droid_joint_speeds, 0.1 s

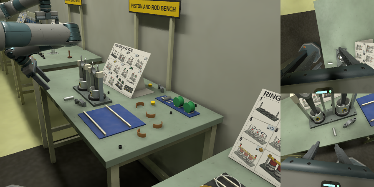R joints 86 -14 -112 123 50 -98 -17, 402 147 107, 56 7 -83, -29 -92 -28, 67. L joints 93 65 -73 116 100 -107 145, 501 380 328, 0 0 -100, 100 3 0, 100. Torso joints 797. Base. Camera 127 -1269 604, 51 77 -38, 84 -54 1

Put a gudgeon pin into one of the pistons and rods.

[0.23, -0.07, -0.37, -0.04, -0.05, -0.01, -0.54, 0.48, 0.00, 0.00, 0.00, 0.00, 0.00, 0.00, 0.00, 0.22, 0.000, 0.000, 0.000, 0.00]
